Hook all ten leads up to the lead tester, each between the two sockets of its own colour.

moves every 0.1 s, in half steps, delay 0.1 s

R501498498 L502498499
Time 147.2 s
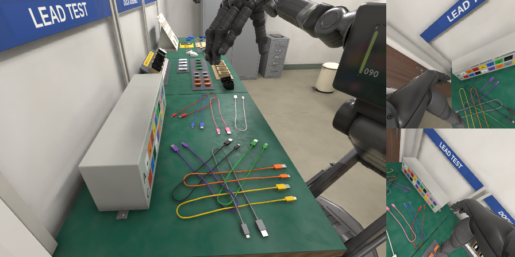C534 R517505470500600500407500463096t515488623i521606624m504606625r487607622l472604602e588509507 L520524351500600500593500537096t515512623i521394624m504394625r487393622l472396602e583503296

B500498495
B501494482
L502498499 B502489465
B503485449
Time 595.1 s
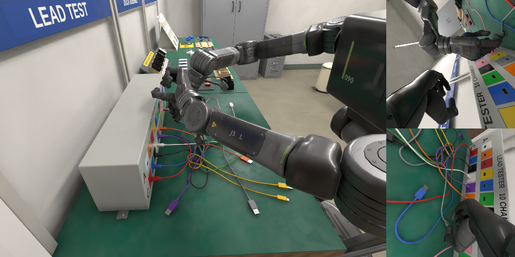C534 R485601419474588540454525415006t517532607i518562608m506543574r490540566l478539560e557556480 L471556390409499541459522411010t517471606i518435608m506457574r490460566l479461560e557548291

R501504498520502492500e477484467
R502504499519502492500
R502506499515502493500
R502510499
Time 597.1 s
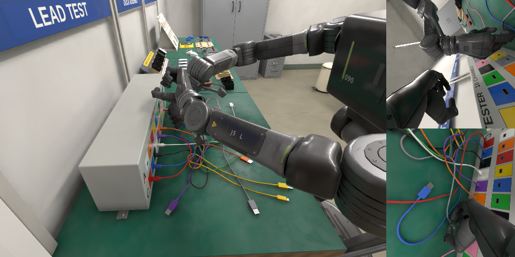C534 R485606419479584550453536419005t517532607i518561608m506543574r490540566l478539560e554556475 L471556390409499542459522411010t517471606i518435608m506457574r490460566l479461560e557548291

R502500499495500504500i499503501
R502500499495500504500
R502500499495500504500
R502500499495500504500i500502500
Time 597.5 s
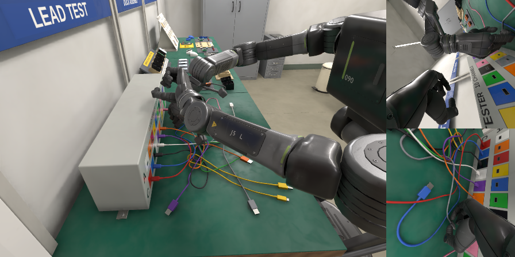C534 R485606419476585546453532418006t517532607i518562609m506543574r490540566l478539560e555557477 L471556390409499542459522411010t517471606i518435608m506457574r490460566l479461560e557548291

R502500501495500504500
R502498501495500504500i500501500
R502498499494498502500
R502498499494498502500
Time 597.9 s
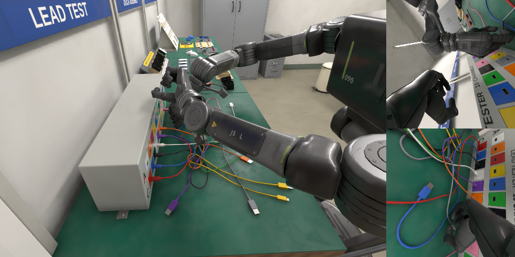C534 R485606419474586543452527417007t517532607i518564608m506543574r490540566l478539560e557558479 L471556390409499541459522411010t517471606i518435608m506457574r490460566l479461560e557548291

R502498499495500504500i500499500
R502498501495500504500
R502498501497500503500
R501498502497500503500
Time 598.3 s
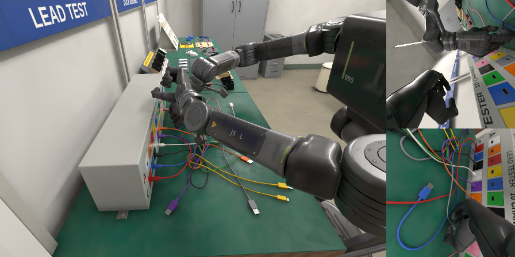C534 R485606419472587540452523415006t517532607i518563608m506543574r490540566l478539560e558558480 L471556390409499541459522411010t517471606i518435608m506457574r490460566l479461560e557548291

R502498499497500503500i500499500
R502500499494498502500
hold
R502498499497500503500
